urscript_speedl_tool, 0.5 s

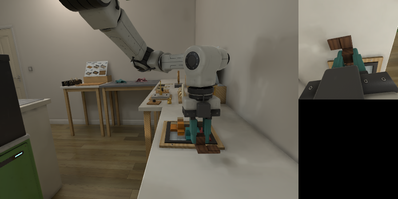R 139 222 439, 1 100 0, -100 0 7, 26. Base. Camera 296, -1 22 98, 100 5 0

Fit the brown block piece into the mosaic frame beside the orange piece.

speedl(in_tool([-0.202, 0.088, -0.039, 0.00, 0.00, 0.13]), a=5)
rq_move(255)
set_base([0.000, 0.000, 0.000])
